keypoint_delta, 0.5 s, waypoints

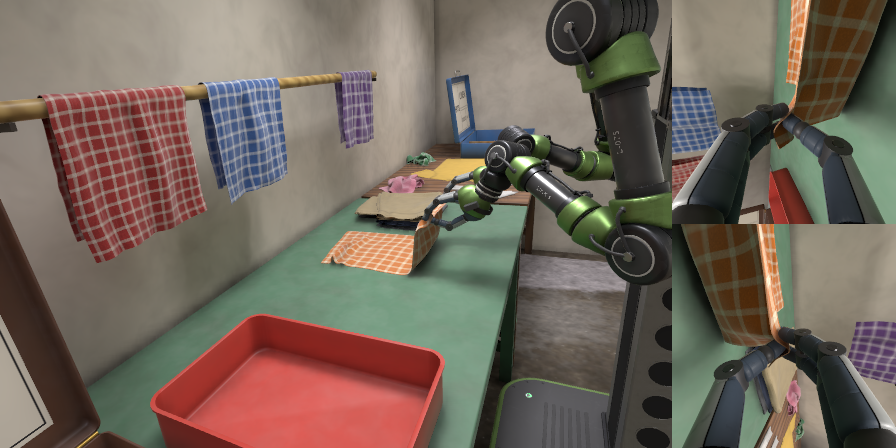R 301 359 1187, -82 39 42, -35 -92 18, 0, tips 0 -6 145, 12 2 147, -12 3 147. L 209 359 1007, -82 39 42, 35 92 -18, 0, tips 0 6 146, 12 -4 148, -12 -4 147. Base. Camera 521, -3 33 94, 100 10 0

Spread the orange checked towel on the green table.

R522513488516528493511530495t500530480i500475485m500474484 L523512489516530492512532494t500468479i500528483m500525486 B500500500
